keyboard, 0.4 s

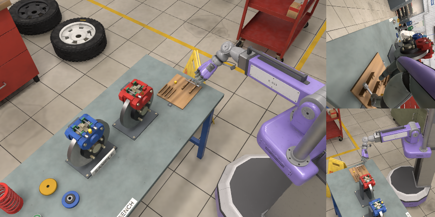R 196 1140 1066, -39 88 27, -59 -1 -81, 18, tips 15 22 122, 15 73 123, 7 36 87, -8 31 78, -19 32 70. Base. Camera 1214, 0 79 61, 100 0 0

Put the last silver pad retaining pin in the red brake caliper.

> d1 f11
